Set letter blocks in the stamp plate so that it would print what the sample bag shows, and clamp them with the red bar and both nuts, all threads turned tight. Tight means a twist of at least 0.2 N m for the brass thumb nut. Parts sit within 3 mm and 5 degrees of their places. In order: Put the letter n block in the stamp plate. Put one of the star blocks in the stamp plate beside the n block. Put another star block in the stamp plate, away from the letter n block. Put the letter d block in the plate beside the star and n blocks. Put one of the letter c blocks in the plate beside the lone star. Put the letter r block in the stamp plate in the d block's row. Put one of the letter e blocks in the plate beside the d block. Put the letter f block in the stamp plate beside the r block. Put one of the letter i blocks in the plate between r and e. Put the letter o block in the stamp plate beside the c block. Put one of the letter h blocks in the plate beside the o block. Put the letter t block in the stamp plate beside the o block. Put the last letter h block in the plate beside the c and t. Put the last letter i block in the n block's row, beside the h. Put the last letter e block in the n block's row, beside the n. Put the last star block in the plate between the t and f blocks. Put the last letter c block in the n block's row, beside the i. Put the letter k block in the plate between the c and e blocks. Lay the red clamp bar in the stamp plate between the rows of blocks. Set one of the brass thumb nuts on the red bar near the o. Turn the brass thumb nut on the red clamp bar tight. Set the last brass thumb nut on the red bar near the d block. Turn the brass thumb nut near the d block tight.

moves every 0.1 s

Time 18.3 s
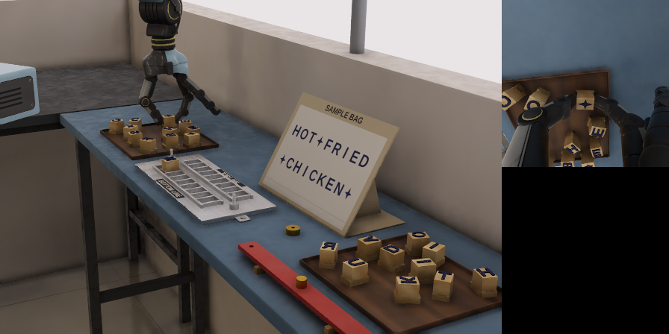C519 R450624713503600501594496534024t500475676i530620661m500522678r470620661e410468645

R500492500i500492506r500492506
R500487499i500492505r500492505
R500478499i500492505r500492505
R501471499i500492505r500492505
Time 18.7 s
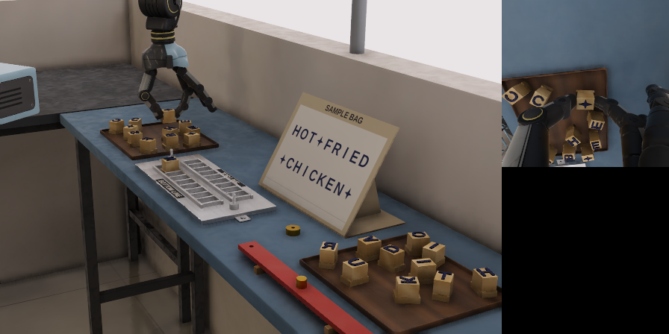C519 R450620713503600501594496534024t500475676i530610668m500523678r470610668e409465643

R501471494i500492505r500492505
R501476487500499500500i500492505r500492505
R502483474500498500500
R504488461499497500500i500496502r500496502
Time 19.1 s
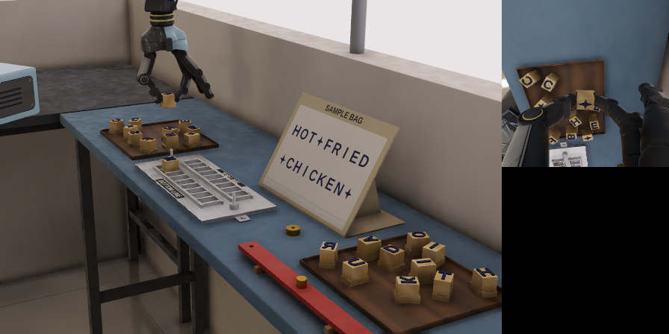C519 R451608709504600502594496535024t500475676i530601674m500523678r470601674e408455636

R506494445499497500500
R506498434500497500500
R507499429500497500500i500498500r500498500
R507499428499497501500
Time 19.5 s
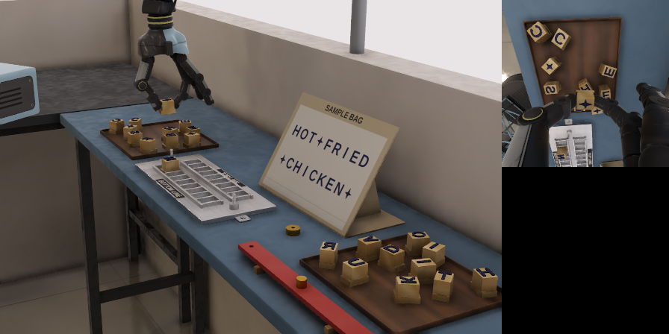C519 R454606681504600503592495540024t500475676i530597676m500523678r470597676e412444623

R507500429499497501500i500498501r500497501
R507500429499497500500
R507500428499497500500
R507500430499497501500
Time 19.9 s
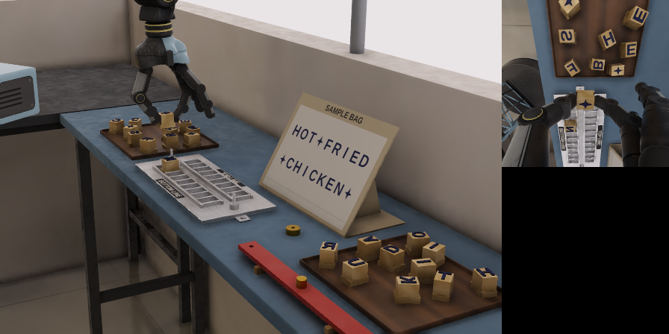C519 R457606650504600502590495544024t500475676i530595676m500523678r470594676e418435608

R506502440499497501500
R504504454499497500500
R503508470499498500500
R502511481
